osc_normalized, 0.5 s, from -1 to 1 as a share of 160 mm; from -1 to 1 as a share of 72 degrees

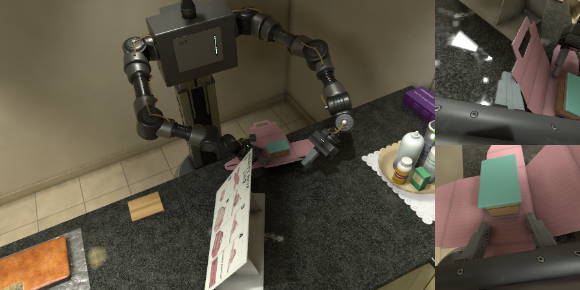R 553 108 17, 3 77 -63, 100 -3 0, 60. L 715 212 90, 10 -81 -58, -99 -12 0, 0. Camera 1531 -329 1217, -67 17 -72, 34 93 -10

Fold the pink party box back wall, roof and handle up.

[0.000, 0.000, 0.000, 0.000, 0.000, 0.000, -0.09, -0.495, 0.018, 0.288, 0.047, 0.005, -0.099, 1.00]
